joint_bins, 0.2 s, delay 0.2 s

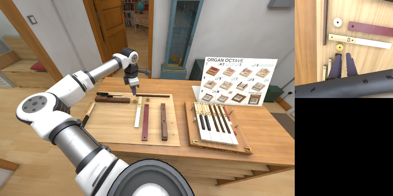R joints -66 100 84 101 79 94 30, 727 120 1019, 0 -1 -100, -92 -39 0, 13. Torso joints 666. Base. Camera 251 5 1459, 70 5 -71, 7 -100 0

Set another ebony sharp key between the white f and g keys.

125 126 130 103 133 129 176 30 128 128 128 128
